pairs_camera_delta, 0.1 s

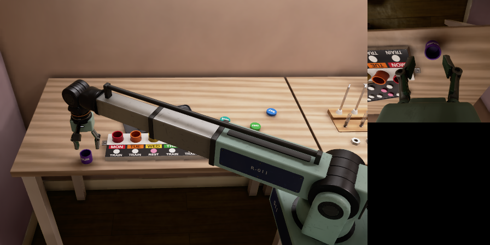R -349 81 1320, -2 77 64, -100 2 -6, 61. Base. Camera 1842, 3 -77 -64

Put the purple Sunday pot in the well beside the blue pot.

position x=-9 y=+4 z=+1 rotation rx=-0.1 ry=-0.2 rz=+0.3 | base forward=+0 left=+0 turn_left=+0.0
